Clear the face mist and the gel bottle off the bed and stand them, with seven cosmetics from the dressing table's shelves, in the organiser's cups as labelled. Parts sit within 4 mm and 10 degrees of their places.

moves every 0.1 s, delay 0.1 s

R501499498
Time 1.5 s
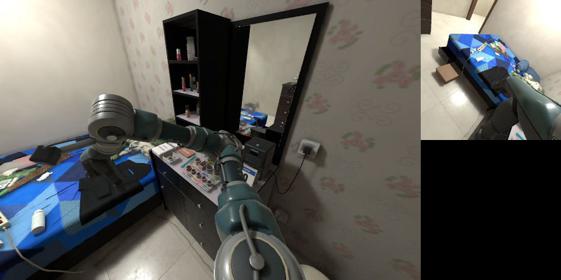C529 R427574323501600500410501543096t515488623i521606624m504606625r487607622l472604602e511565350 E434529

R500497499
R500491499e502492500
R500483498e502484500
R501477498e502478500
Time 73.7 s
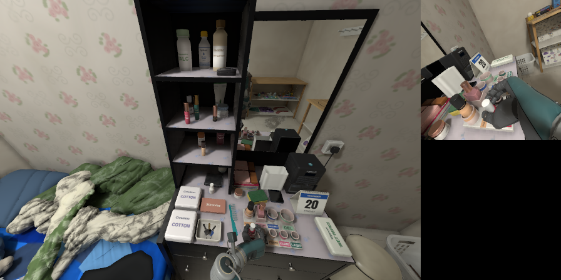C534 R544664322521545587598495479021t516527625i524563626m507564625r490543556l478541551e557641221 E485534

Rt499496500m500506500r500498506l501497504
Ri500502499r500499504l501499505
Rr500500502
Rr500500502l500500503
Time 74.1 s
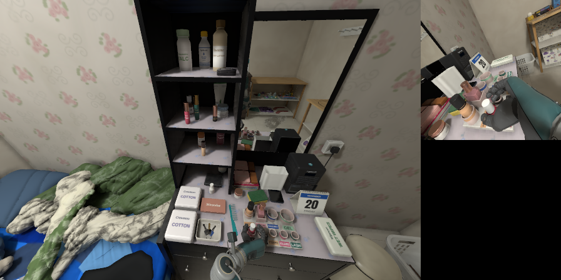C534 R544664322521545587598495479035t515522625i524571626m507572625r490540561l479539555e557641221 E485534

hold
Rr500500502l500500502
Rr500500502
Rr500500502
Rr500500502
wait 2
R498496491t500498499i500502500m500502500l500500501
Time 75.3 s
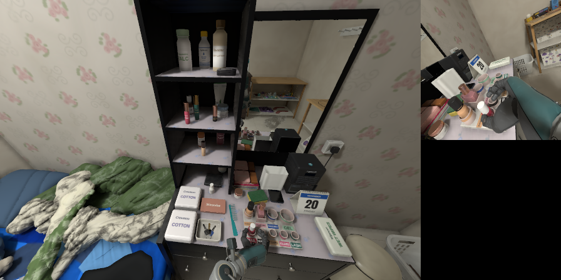C534 R543661315521545587598495479038t515520624i524573625m507574625r490540566l478539560e558639215 E485534

R493481481
R491476496e496501501
R487470513501500500500e489509515
R483462527e479515528
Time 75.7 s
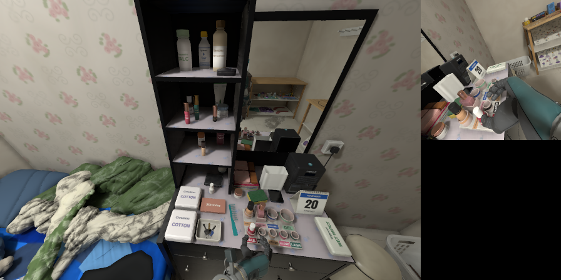C534 R539652308521545587598495479039t515520624i524573625m507574625r490540566l478539560e557637210 E485534

R480455534501499501500e471517538
R479452537501498501500e467515545
R478452538501498500500e465512550
R478451538501497500500e464507553
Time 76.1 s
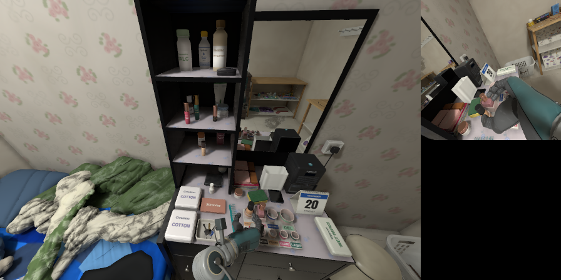C534 R532633321519545587598497480039t515520624i524573625m507574625r490540566l478539560e545644226 E485534

R478450537502496500500e464502555
R477450535502496501500e470496560
R476450533502495501500e477490565
R476448531502494500500e481484566
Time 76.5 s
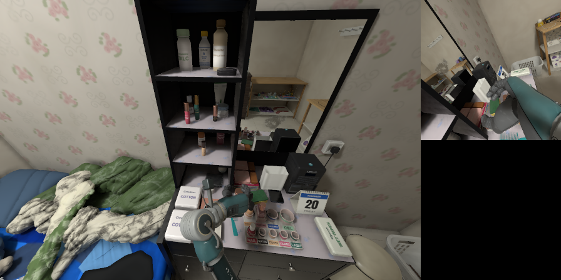C534 R521609340514543589599498485039t515520624i524573625m507574625r490540566l478539560e528644258 E485534

R476447529501493500500e484477565
R475446526502491501500e485472561
R475445523502489501500e487468557
R475444518502487501500e488465552
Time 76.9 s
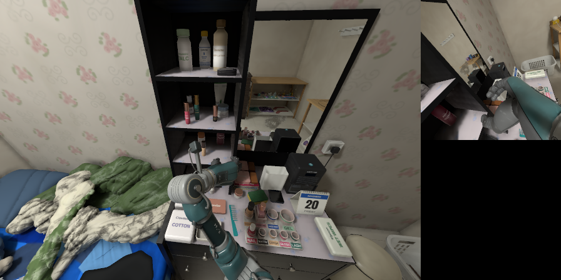C534 R512589351505542591600499495039t515520624i524573625m507574625r490540566l478539560e523635278 E485534

R475444514502486501500e488463544
R479451509502484501500e491468534
R486460507502484502500e494476523
R497474514502488501500
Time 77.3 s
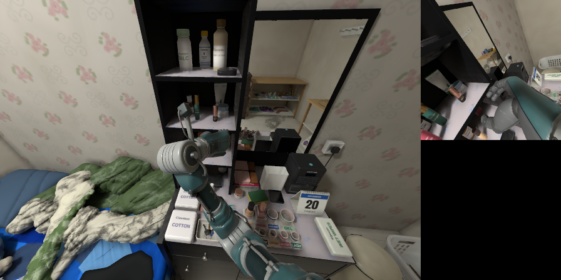C534 R501566359486540591599500516039t515520624i524573625m507574625r490540566l478539560e518620298 E485534

R505487524501492501500
R510496530
R510498531
R508499527
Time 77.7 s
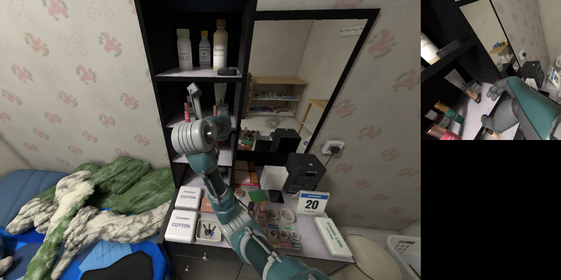C534 R502559368473539588596502528039t515520624i524573625m507574625r490540566l478539560e519616303 E485534

R506500520e508497505
R503500510
hold
hold
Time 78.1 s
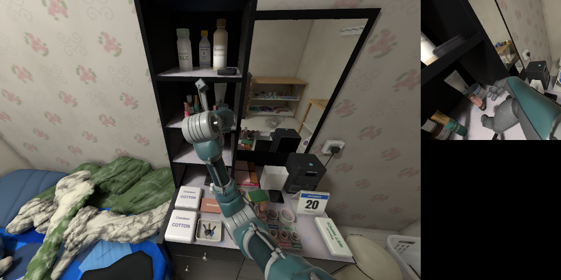C534 R505559378473538588596502528039t515520624i524573625m507574625r490540566l478539560e521614304 E485534

hold
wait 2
R499499498
R499499497
hold
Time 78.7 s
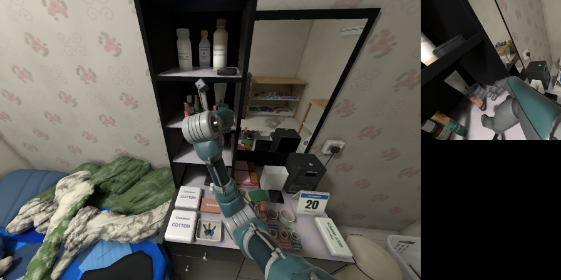C534 R505559378473538588596502528039t515520624i524573625m507574625r490540566l478539560e521614304 E485534

hold
hold
R501500506
R502499514500500499500
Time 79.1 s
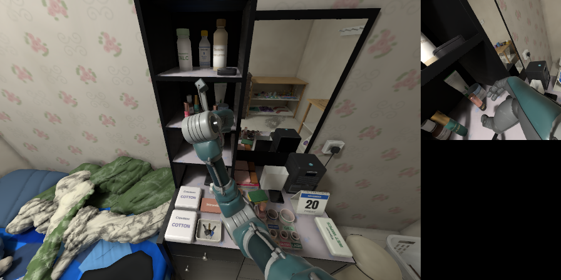C534 R505559378473538588596502528039t515520624i524573625m507574625r490540566l478539560e521614304 E485534

R502499519
R502499520
R500499521e505493506
R498498521501499500500e510491509
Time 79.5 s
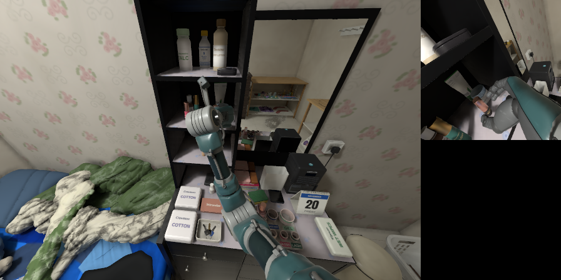C534 R506559387474539588596501528039t515520624i524573625m507574625r490540566l478539560e522612306 E485534

R497499518e514489511
R496499514e514490510
R497499507e509492506
R498499501
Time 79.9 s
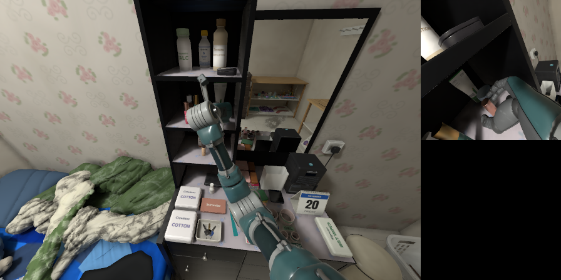C534 R505558395473538588596501529039t515520624i524573625m507574625r490540566l478539560e527608310 E485534

hold
hold
Rt500502500i500498500m500497500
Rt500504500i500496500m500495500
Ri500496500m500495500
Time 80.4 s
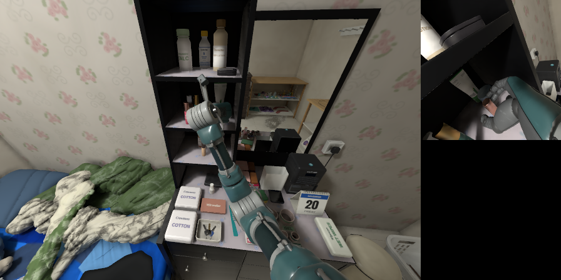C534 R505559395473538588596501529037t515521624i524573625m507572625r490540566l478539560e528608310 E485534

Rt500504500i500496500m500495500
Rt500503500i500496500m500495500
Rt500503500i500496500m500495500
Rt500503500i500496500m500494500
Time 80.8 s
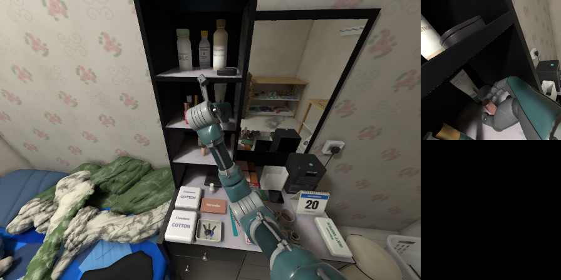C534 R505559395473538588596501529027t515525624i524567625m507566626r490540566l478539560e528608310 E485534

Rt500503500i500496500m500494500
Rt500503500i500496500m500494500
Rt500499500i500496500m500499499
Ri500495500
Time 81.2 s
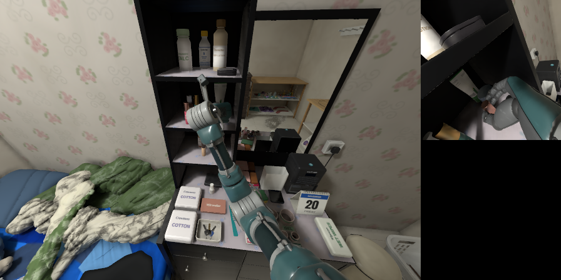C534 R505559395473538588596501529020t515527624i524563625m507560626r490540566l478539560e528608310 E485534

Ri500495500
Ri500495500
Ri500495500
Rt500504500i499499500m499499500
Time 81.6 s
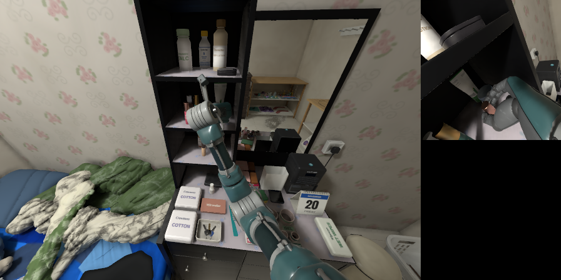C534 R505559395473538588596501529019t515525624i524558626m507561625r490540566l478539560e528608310 E485534

Rt501510498i499498498m499497499r500500498l501500498
Rt501515497i498496498m499495498r500500497
Ri499494497l501500497
Ri499492498m500494498r500500497l501500497
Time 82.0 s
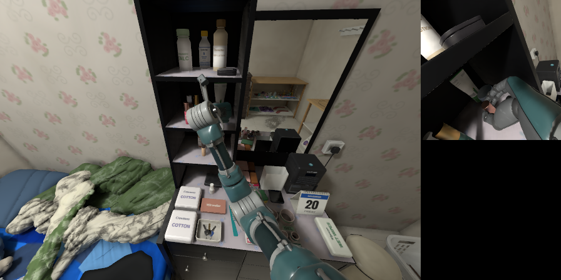C534 R505559395473538588596501529016t515528624i524558625m506560624r490540564l479539558e528608310 E485534

Rr500500497
Rl500500498
Rr500500497l500500498
hold
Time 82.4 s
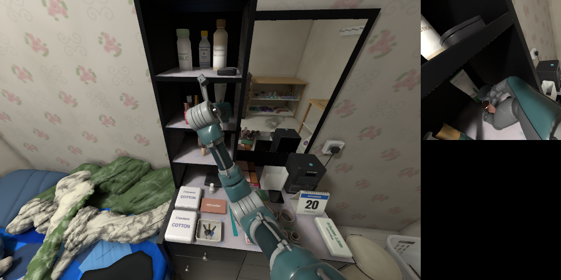C534 R505559395473538588596501529015t515528624i524557626m506559625r491540561l479539555e528608310 E485534

Rr499500497l500501498
R500496498502500500500e504499502
R500494497504500501500e509498503
R501495489r500501498l500501498e513499502
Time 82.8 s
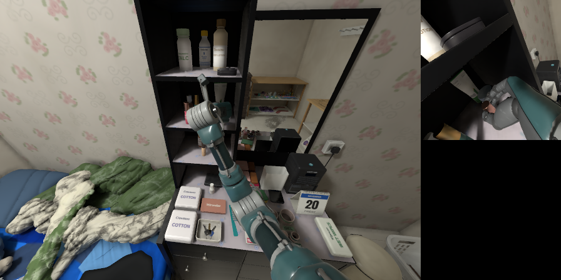C534 R505558395473537589596501529015t515528624i524557626m506559625r490540558l479540553e528607311 E485534

R502498480e511503499
R501499471e505507496
R499499466m500495498r500502499l500501499e501508494
R496499465e498507494
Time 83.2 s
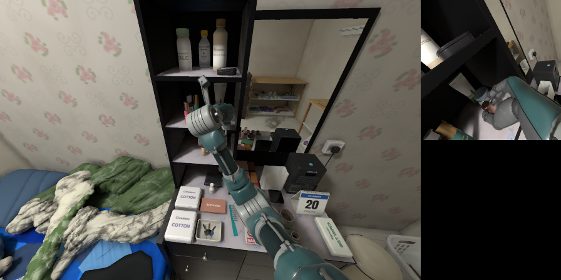C534 R506557386472535590596501529015t515528624i524557626m506559625r490541556l478541551e532608310 E485534

R493499465e496506496
R490500465500501500500e494505497
R489500466
R490502467
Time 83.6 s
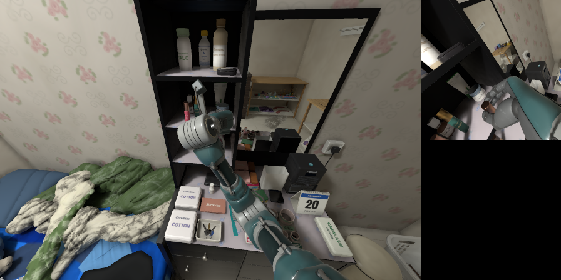C534 R503556371473534590596501528015t515528624i524557626m506559625r490542556l478542551e531611308 E485534

R494508468500499500500e491513488
R506521473500498500500e504525479
R518534479499497500500e523533471
R528544485499496500500e540538462
